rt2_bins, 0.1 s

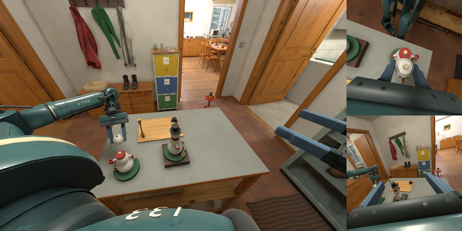R 410 -123 418, 54 84 -7, 84 -55 -2, 110. L 307 424 175, -43 -38 -82, -67 74 0, 45. Base. Camera 107 39 595, 70 35 -62, 45 -89 0

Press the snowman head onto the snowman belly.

0 128 128 128 128 128 128 0 120 121 128 128 128 128 175 128 128 128
